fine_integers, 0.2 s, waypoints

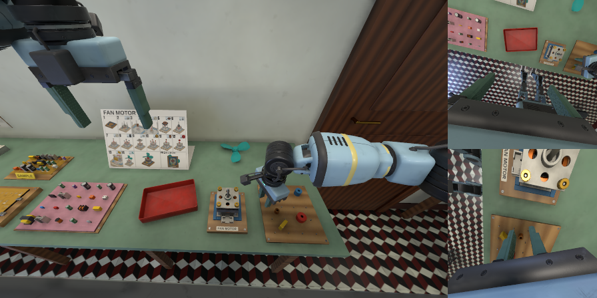R 423 -133 120, 0 -1 -100, 92 40 0, 28. L 377 212 463, 0 0 -100, 0 -100 0, 110. Base. Head 2 42. Camera 146 2 607, 74 3 -67, 3 -100 0
42345,-13318,11988,17144,26288,-79,2813,37706,21155,46281,31400,29,-21,11000,0,0,0,337,7342

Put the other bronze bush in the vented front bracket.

42479,-17316,8988,18436,25404,-83,2813,37792,21136,46345,31412,14,1,11000,0,-24,-2,338,7339
